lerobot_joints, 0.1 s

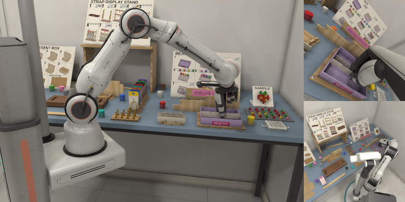R joints 25 28 95 41 56 -121, 701 -129 56, 17 0 -98, 71 69 12, 0, tips 21 56 176, 34 75 178, 9 76 178, -14 61 80, -31 60 72. Torso joints 401. Base. Camera -269 -928 543, 54 77 -34, 82 -57 1
{"j1.pos": 24.5, "j2.pos": 27.6, "j3.pos": 94.7, "j4.pos": 40.7, "j5.pos": 55.9, "j6.pos": -121.2, "grip.pos": 0, "thumb_x.pos": 20.8, "thumb_y.pos": 56.4, "thumb_z.pos": 176.1, "index_x.pos": 33.6, "index_y.pos": 74.8, "index_z.pos": 178.5, "middle_x.pos": 8.9, "middle_y.pos": 76.3, "middle_z.pos": 178.1, "ring_x.pos": -14.0, "ring_y.pos": 60.9, "ring_z.pos": 79.6, "little_x.pos": -31.3, "little_y.pos": 59.6, "little_z.pos": 72.3, "t1.pos": 400.7, "forward.pos": 0.0, "left.pos": 0.0, "turn_left.pos": 0.0}

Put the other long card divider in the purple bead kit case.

{"j1.pos": 24.6, "j2.pos": 28.0, "j3.pos": 94.9, "j4.pos": 41.3, "j5.pos": 55.5, "j6.pos": -121.8, "grip.pos": 0, "thumb_x.pos": 22.4, "thumb_y.pos": 63.5, "thumb_z.pos": 174.0, "index_x.pos": 32.6, "index_y.pos": 70.7, "index_z.pos": 177.4, "middle_x.pos": 8.3, "middle_y.pos": 72.4, "middle_z.pos": 175.8, "ring_x.pos": -14.3, "ring_y.pos": 60.6, "ring_z.pos": 79.0, "little_x.pos": -30.7, "little_y.pos": 59.6, "little_z.pos": 72.3, "t1.pos": 400.7, "forward.pos": -0.1, "left.pos": 0.0, "turn_left.pos": 0.0}
